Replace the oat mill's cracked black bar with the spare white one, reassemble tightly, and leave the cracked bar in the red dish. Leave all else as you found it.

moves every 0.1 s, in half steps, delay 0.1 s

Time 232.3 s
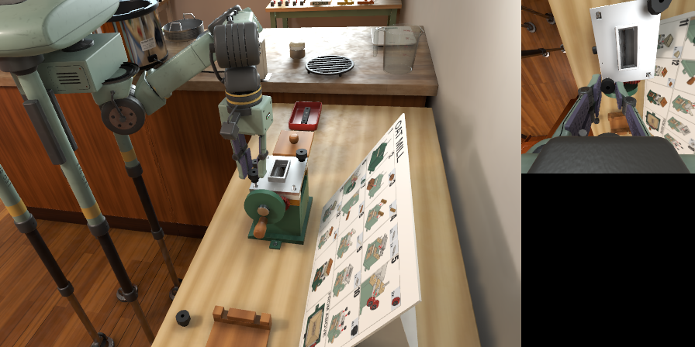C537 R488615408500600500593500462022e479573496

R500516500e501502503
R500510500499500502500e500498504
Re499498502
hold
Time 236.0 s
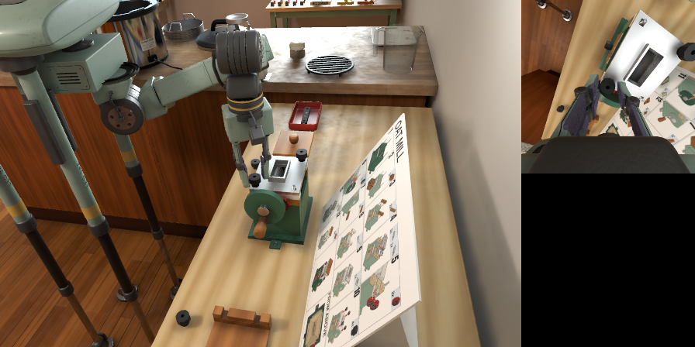C537 R488617408500600500597500524031e485589492

R500500500500404500500e492474507
R500500500500384500500
R499500502500384500500e486464513
R499500502500384500500
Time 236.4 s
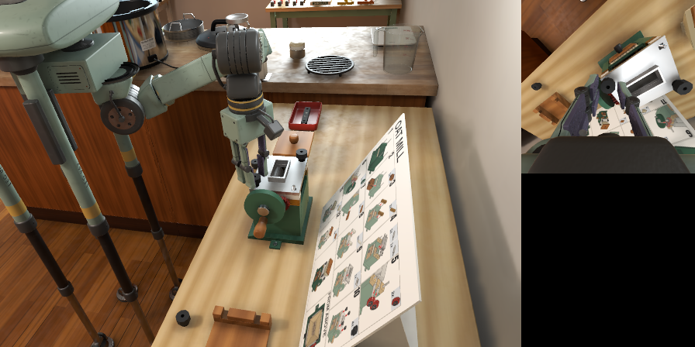C537 R488617408500600500561500579031e483583494

R500498500500382500500e483462511
R500500500500384500500
R500500500500382500500e492482502
R500500500500386500500
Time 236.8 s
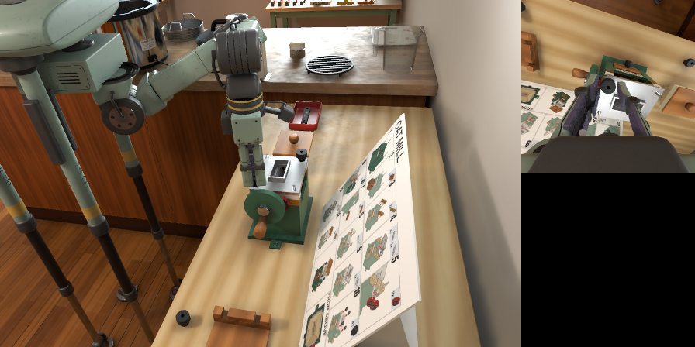C537 R488617408500600500488500599031e481577495

R500500500500386500500e500500500
R500500500500384500500
R501500498500384500500e503506499
R500498500500384500500
